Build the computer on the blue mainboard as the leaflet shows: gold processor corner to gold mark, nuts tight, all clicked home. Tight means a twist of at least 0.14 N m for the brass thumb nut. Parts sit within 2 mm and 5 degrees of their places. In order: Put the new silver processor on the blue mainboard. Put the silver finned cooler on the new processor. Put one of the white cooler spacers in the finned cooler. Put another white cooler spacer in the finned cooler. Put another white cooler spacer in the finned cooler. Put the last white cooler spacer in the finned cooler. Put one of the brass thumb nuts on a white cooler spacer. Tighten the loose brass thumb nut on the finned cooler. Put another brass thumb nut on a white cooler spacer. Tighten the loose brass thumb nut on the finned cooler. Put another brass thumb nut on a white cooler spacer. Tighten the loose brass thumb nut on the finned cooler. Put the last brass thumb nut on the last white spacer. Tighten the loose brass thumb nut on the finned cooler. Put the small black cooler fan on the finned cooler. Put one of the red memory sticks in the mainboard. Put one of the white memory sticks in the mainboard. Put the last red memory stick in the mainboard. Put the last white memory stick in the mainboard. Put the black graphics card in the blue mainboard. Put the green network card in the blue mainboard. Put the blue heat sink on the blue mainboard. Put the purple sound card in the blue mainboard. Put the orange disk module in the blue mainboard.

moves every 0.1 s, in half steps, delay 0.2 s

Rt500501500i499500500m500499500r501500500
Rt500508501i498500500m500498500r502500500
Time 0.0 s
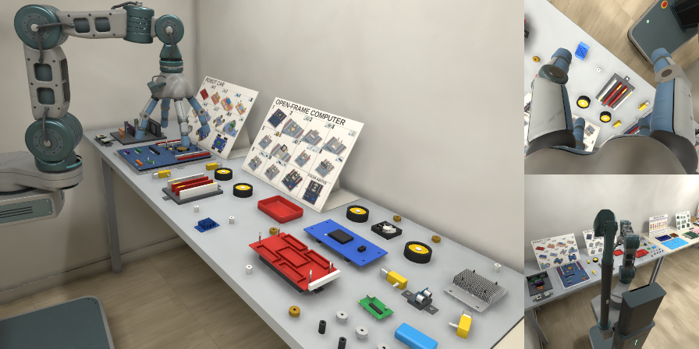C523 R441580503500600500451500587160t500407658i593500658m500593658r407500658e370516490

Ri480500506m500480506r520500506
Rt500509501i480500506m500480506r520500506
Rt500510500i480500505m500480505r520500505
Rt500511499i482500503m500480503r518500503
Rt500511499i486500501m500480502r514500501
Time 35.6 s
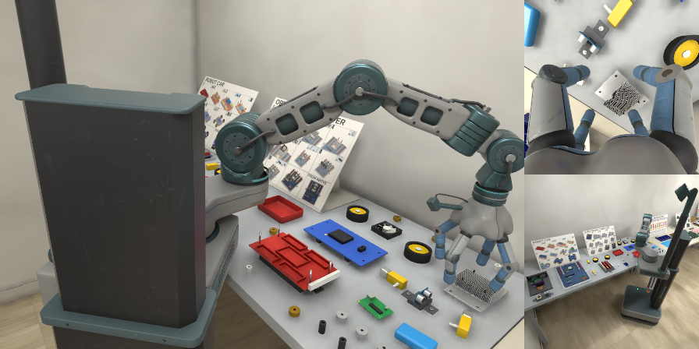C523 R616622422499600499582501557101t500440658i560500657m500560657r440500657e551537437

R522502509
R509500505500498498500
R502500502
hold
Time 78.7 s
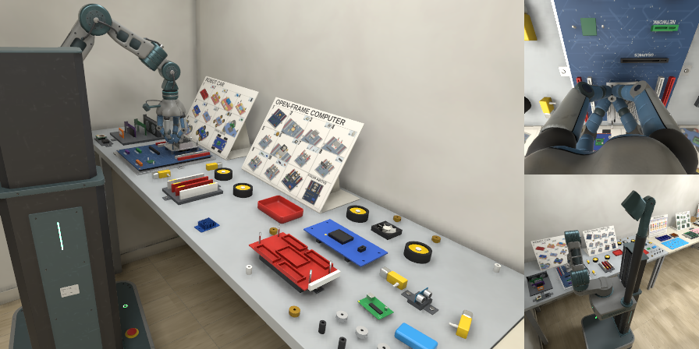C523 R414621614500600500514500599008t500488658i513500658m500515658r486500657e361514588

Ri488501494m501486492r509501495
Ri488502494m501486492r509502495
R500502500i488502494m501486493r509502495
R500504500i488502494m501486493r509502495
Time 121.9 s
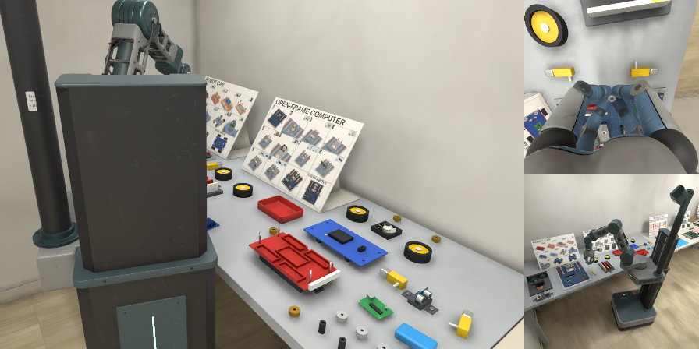C523 R427618583500600500403500526008t500488657i513500657m500515657r486500657e413511525

B510500498
hold
hold
Rt500508496i484500490m500487493
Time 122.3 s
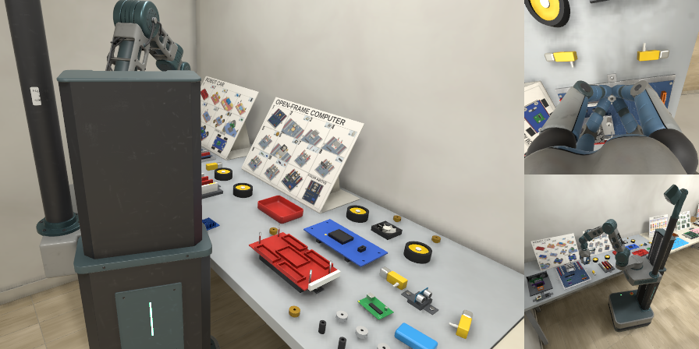C523 R426617588500600500404500526008t500488657i513500657m500515657r486500657e412511531

hold
hold
R495500509 B500500500
R487500522500498500500
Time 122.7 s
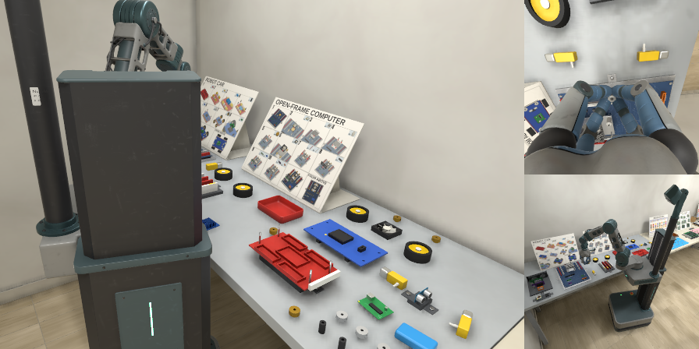C523 R427617588500600500404500527008t500488657i513500657m500515657r486500657e412511531

R476498542500496500500
R465496562500494500500
R454498584500490500500
R446498599500490500500
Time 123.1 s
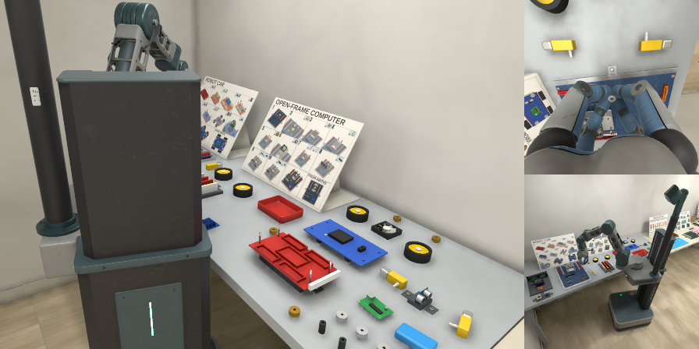C523 R422617597500600500403500524008t500488657i513500657m500515657r486500657e411514537

R443498602500490500500
R447498593502490500500
R457504575502492502500
R468510555502494502500
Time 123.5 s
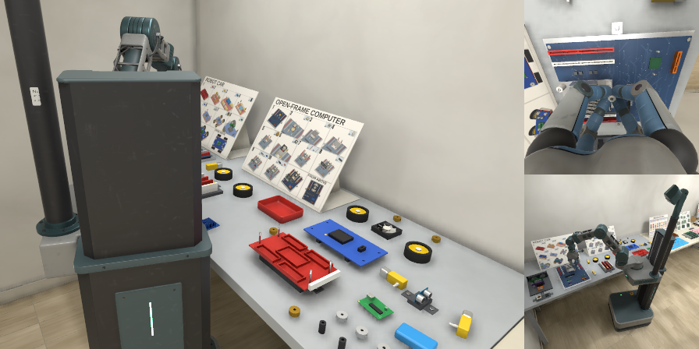C523 R410617618501600499401501516008t500488657i513500657m500515657r486500657e408524551

R483512535
R493510517
R497506507
hold
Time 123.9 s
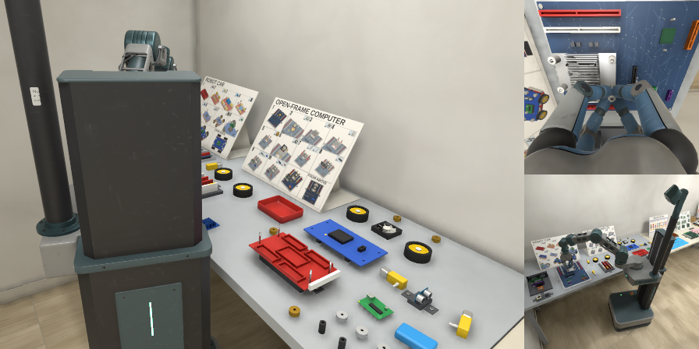C523 R406619626500600499401500514008t500488657i513500657m500515657r486500657e408532557

hold
hold
hold
R498502500
R496506501
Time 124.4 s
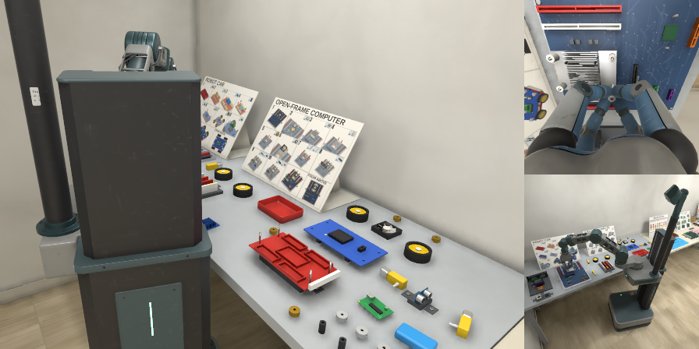C523 R405619626500600500401500514008t500488657i513500657m500515657r486500657e408532557

R498508500
R500508500
hold
R500502500
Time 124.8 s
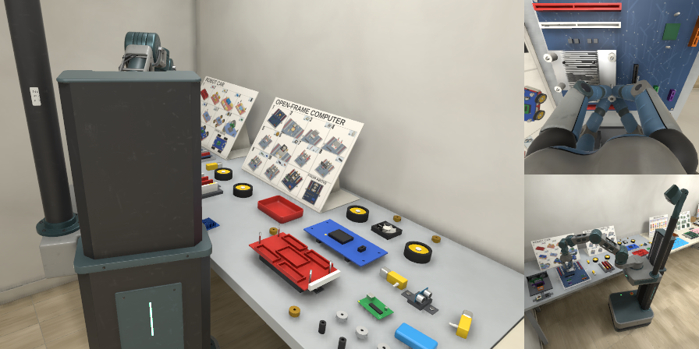C523 R405621626500600500401500514008t500488657i513500657m500515657r486500657e407532558

hold
R500502500
hold
hold
hold
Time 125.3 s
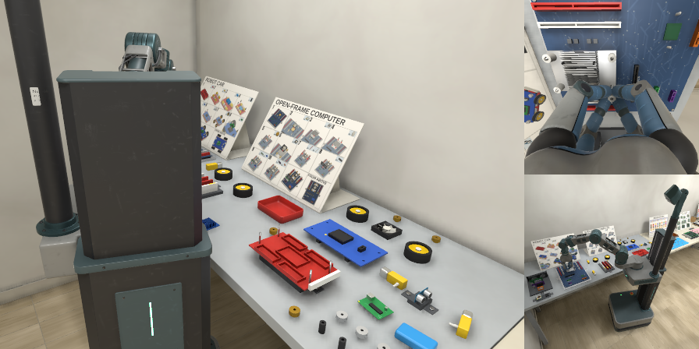C523 R405621626500600500401500514008t500488657i513500657m500515657r486500657e407533558

R500500500i485500491r516500490
R500504500
hold
R502504500
hold
R500502500
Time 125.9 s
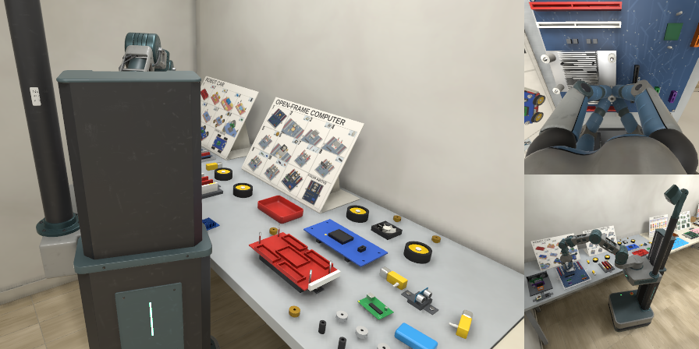C523 R405622626500600500401500514008t500488657i513500657m500515657r487500657e407533558

R500504500
R500508500
R500512500
R500516500
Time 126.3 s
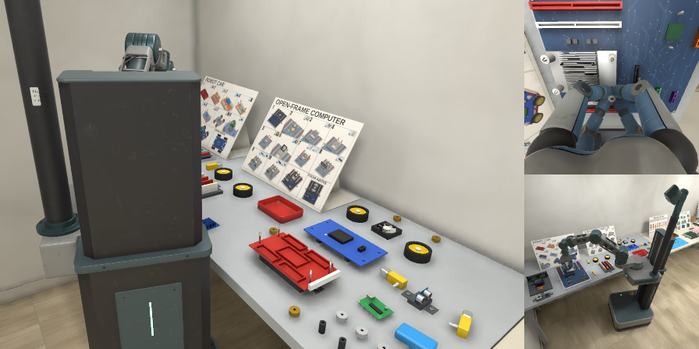C523 R405623626500600500401500514008t500488657i513500657m500515657r487500657e408533558

R500518500
R500518500
R500514500
R500510500
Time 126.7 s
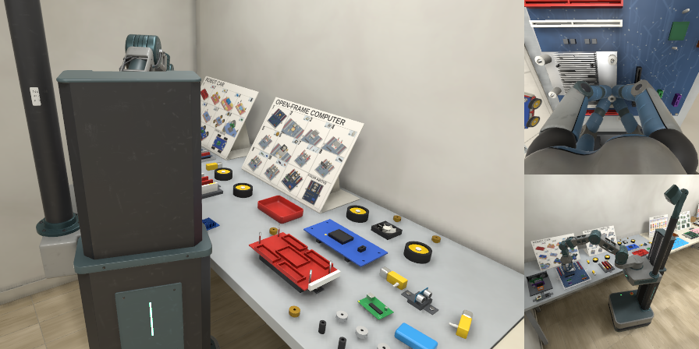C523 R405626626500600500401500514008t500488657i513500657m500515657r487500657e408535559

R500506500
hold
hold
hold
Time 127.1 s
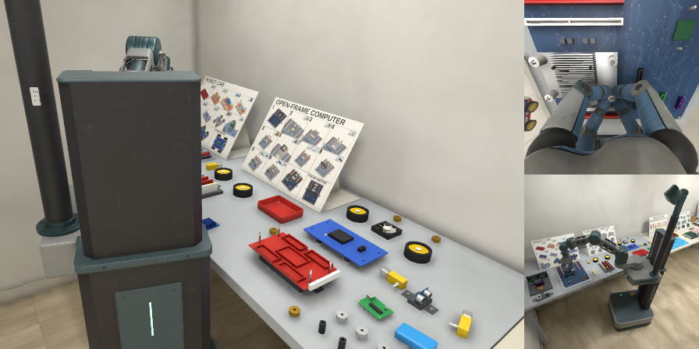C523 R405628626500600500401500514008t500488657i513500657m500515657r487500657e407535560

hold
Rt500504498i492500496m500493497r508500496
Rt500501500i501500500m500501500r501500500
Rt500498500i502500500m500502500r498500500
R500496500t500496500i504500500m500504500r496500500
R500488500
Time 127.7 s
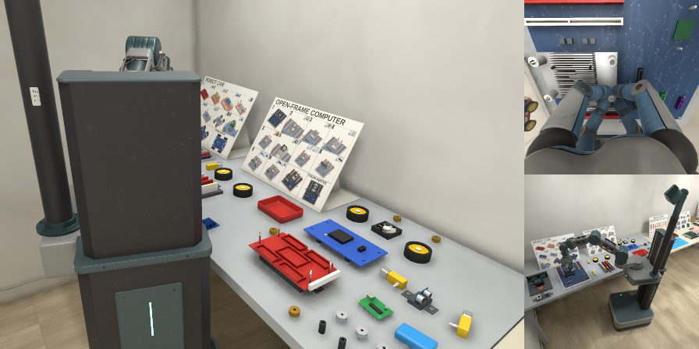C523 R405628626500600500401500514011t500487657i515500657m500517657r485500657e407535560

R502474500t500497500
R500452500t500497500m500500499
R499434496i501500500m500499500r499500500
R499438482t500498500m500500501
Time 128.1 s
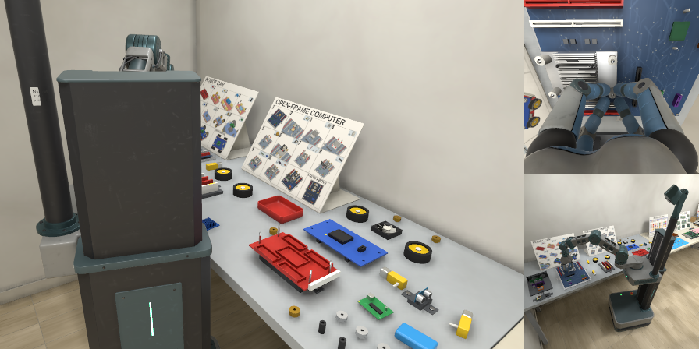C523 R405622627500600500401500514017t500483657i518500657m500519657r482500657e408533558

R500454464r499500500
R501474437498504500500i501500500m500501500e486452446
R503490411498506500500
R501498389500506500500
